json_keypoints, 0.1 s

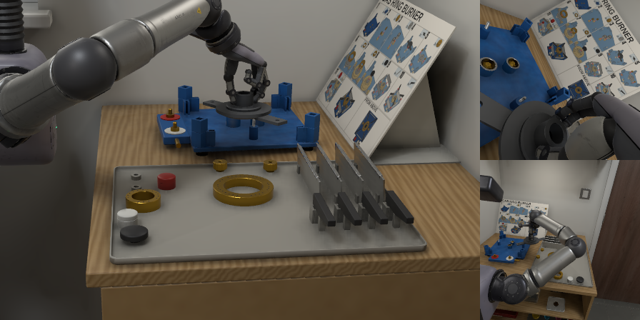R 487 -100 127, 0 -1 -100, 93 37 -1, 28, tips 14 18 105, 21 59 106, 5 58 105, -9 35 47. Base. Camera 290 -1520 549, 12 93 -36, 99 -13 2
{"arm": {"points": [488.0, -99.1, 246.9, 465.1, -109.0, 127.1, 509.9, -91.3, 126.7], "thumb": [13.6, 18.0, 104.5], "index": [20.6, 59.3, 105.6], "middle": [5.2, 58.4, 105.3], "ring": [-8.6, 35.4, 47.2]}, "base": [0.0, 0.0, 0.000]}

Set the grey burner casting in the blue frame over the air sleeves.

{"arm": {"points": [495.9, -43.6, 251.1, 479.2, -46.2, 131.1, 512.1, -40.9, 131.1], "thumb": [15.5, 41.9, 97.4], "index": [18.7, 46.7, 102.4], "middle": [4.8, 46.8, 101.1], "ring": [-8.6, 35.5, 47.1]}}
